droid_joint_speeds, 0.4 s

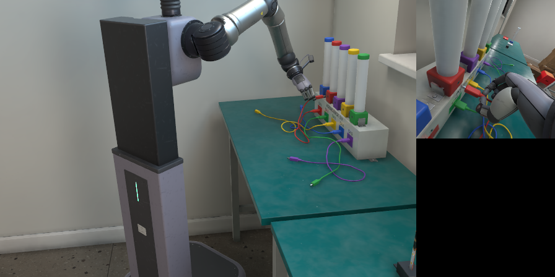R joints 113 -1 7 79 125 66 7, 522 -249 119, 32 -33 -89, -70 -71 0, 0, tips 14 30 91, 16 45 92, 6 37 55, -8 35 49. Torso joints 818. Base. Camera -905 -1135 653, 64 67 -38, 70 -71 -5

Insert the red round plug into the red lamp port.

[-0.06, -0.01, 0.00, -0.09, 0.05, 0.06, 0.08, 0.99, 0.000, 0.000, 0.000, 0.000, 0.000, 0.000, 0.000, 0.000, 0.000, 0.000, 0.000, 0.000, 0.000, 0.000, 0.000, 0.000]
